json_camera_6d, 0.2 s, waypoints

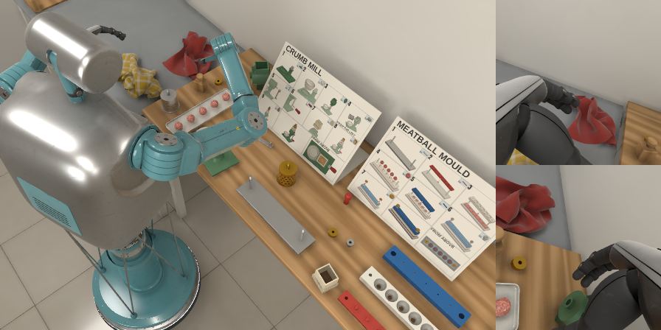R -52 -346 1601, 17 55 82, 2 -83 55, 66, tips 15 6 125, 23 88 125, 7 88 125. L -457 -409 1563, 78 43 46, -14 83 -54, 96, tips 15 12 123, 24 -105 124, 6 -106 125. Base. Camera 2150, 1 -56 -83
{"right": {"position": [-0.052, -0.346, 1.601], "rotation": [-0.985, 0.082, 0.149, 0.015, -0.832, 0.555], "gripper": 0.066, "thumb": [0.015, 0.006, 0.125], "index": [0.023, 0.088, 0.125], "middle": [0.007, 0.088, 0.125]}, "left": {"position": [-0.457, -0.409, 1.563], "rotation": [0.613, -0.353, -0.707, -0.144, 0.830, -0.539], "gripper": 0.096, "thumb": [0.015, 0.012, 0.123], "index": [0.024, -0.105, 0.124], "middle": [0.006, -0.106, 0.125]}, "base": [0.000, 0.000, 0.000]}

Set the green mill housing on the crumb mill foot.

{"right": {"position": [-0.053, -0.345, 1.599], "rotation": [-0.985, 0.081, 0.150, 0.015, -0.834, 0.551], "gripper": 0.066, "thumb": [0.015, 0.006, 0.125], "index": [0.023, 0.088, 0.125], "middle": [0.007, 0.088, 0.125]}, "left": {"position": [-0.457, -0.408, 1.561], "rotation": [0.614, -0.351, -0.707, -0.144, 0.831, -0.538], "gripper": 0.096, "thumb": [0.015, 0.012, 0.123], "index": [0.024, -0.106, 0.124], "middle": [0.006, -0.106, 0.125]}, "base": [0.016, 0.006, 0.037]}
